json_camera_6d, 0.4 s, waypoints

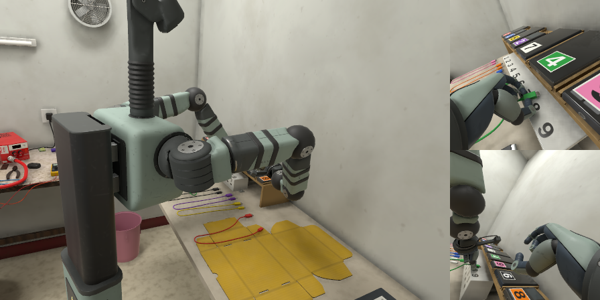R 135 44 1200, -42 18 89, 25 -92 30, 13, tips 14 21 91, 14 58 91, 5 36 62, -8 34 56. L 18 113 1445, 38 77 51, 45 33 -83, 2, tips 15 -30 90, 16 -53 92, 6 -38 53, -9 -36 47. Base. Camera 647, 8 -94 -33
{"right": {"position": [0.135, 0.044, 1.200], "rotation": [-0.874, -0.351, -0.338, 0.251, -0.919, 0.304], "gripper": 0.013, "thumb": [0.014, 0.021, 0.091], "index": [0.014, 0.058, 0.091], "middle": [0.005, 0.036, 0.062], "ring": [-0.008, 0.034, 0.056]}, "left": {"position": [0.018, 0.113, 1.445], "rotation": [0.809, -0.546, 0.217, 0.446, 0.330, -0.832], "gripper": 0.002, "thumb": [0.015, -0.030, 0.090], "index": [0.016, -0.053, 0.092], "middle": [0.006, -0.038, 0.053], "ring": [-0.009, -0.036, 0.047]}, "base": [0.000, 0.000, 0.000]}

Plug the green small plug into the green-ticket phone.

{"right": {"position": [0.135, 0.043, 1.200], "rotation": [-0.874, -0.350, -0.337, 0.251, -0.919, 0.304], "gripper": 0.013, "thumb": [0.015, 0.021, 0.091], "index": [0.014, 0.057, 0.091], "middle": [0.005, 0.036, 0.062], "ring": [-0.008, 0.034, 0.056]}, "left": {"position": [0.017, 0.116, 1.445], "rotation": [0.821, -0.535, 0.198, 0.420, 0.332, -0.844], "gripper": 0.000, "thumb": [0.016, -0.042, 0.084], "index": [0.018, -0.040, 0.085], "middle": [0.005, -0.037, 0.057], "ring": [-0.009, -0.034, 0.051]}, "base": [0.000, 0.000, 0.000]}
